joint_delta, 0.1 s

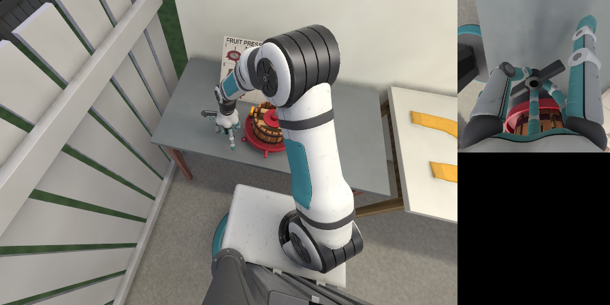R joints -38 40 106 0 35 82, 468 323 71, 0 0 -100, 73 -69 0, 24, tips 0 -19 146, 97 -32 142, 12 17 146, -11 17 147, -99 -32 140. Torso joints 679. Base. Camera 1 203 843, 41 10 -91, 24 -97 0

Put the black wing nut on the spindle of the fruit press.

R500498500500503500485t500529480i503499498m484477482r515475481l506502503 B500500500
